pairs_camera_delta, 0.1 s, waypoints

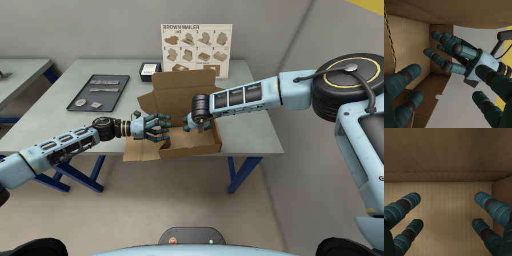R 20 -11 667, -5 22 97, 99 -10 7, 62, tips 19 -39 131, 19 39 131, -19 39 131, -19 -40 131. L -101 0 597, 96 -2 29, 22 -64 -74, 61, tips 19 39 131, 19 -39 131, -19 -39 131, -19 39 131. Base. Head 0 52. Camera 1433, 0 -61 -79

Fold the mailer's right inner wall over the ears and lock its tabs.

R: position x=+0 y=+28 z=+36 rotation rx=+0.2 ry=-0.1 rz=+0.0 thumb thumb_x=+0 thumb_y=+0 thumb_z=+0 index index_x=+0 index_y=-1 index_z=+0 middle middle_x=+0 middle_y=-1 middle_z=-1 ring ring_x=+0 ring_y=+0 ring_z=+0 | L: position x=-80 y=-11 z=-30 rotation rx=-0.3 ry=-0.1 rz=-0.3 grip=+8 index index_x=+0 index_y=-7 index_z=-1 middle middle_x=+0 middle_y=-12 middle_z=-1 ring ring_x=+0 ring_y=+1 ring_z=+0 | base forward=+0 left=+0 turn_left=+0.0 | head pan=+0.5 tilt=-0.3
